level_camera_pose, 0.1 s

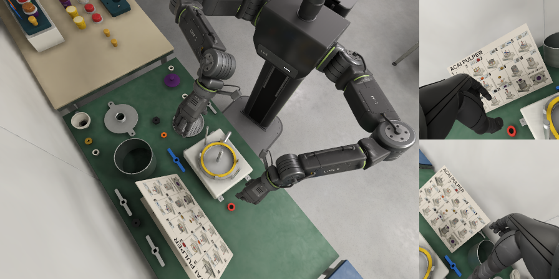R 2 659 306, 0 100 0, -66 0 -75, 81, tips 13 -10 103, 18 89 104, 3 89 105, -11 90 102, -24 88 86. L 175 817 131, -15 98 15, 70 0 71, 22, tips 13 -14 104, 13 -63 105, 5 -36 62, -8 -34 55, -18 -33 49. Base. Camera 1844, 7 93 36, 100 -7 0
R500665326500600500434500425081t500500500i500500500m500500500r500500500l500500500 L544704283485598515570500571022t500500500i500500500m500500500r500500500l500500500 B500500500

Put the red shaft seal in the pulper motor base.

L544719275478596519567501574026t499502500i499497500m500500501r500500501l500500501
